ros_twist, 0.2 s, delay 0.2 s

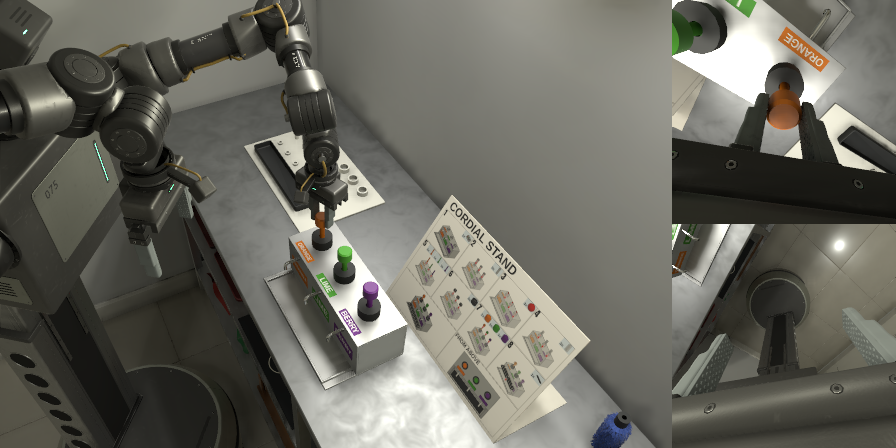R 382 -140 510, 0 0 -100, 0 -100 0, 110. L 521 238 209, 0 0 -100, -88 48 0, 31. Base. Camera 752 -681 1171, -15 68 -72, 98 21 0

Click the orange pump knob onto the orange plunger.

right_twist: {linear: {x: 0.000, y: 0.000, z: 0.000}, angular: {x: 0.00, y: 0.00, z: 0.00}}
right_gripper: {position: 0.110}
left_twist: {linear: {x: 0.000, y: 0.002, z: 0.007}, angular: {x: 0.00, y: 0.00, z: 0.00}}
left_gripper: {position: 0.018}
cmd_vel: {linear: {x: 0.000, y: 0.000}, angular: {z: 0.00}}
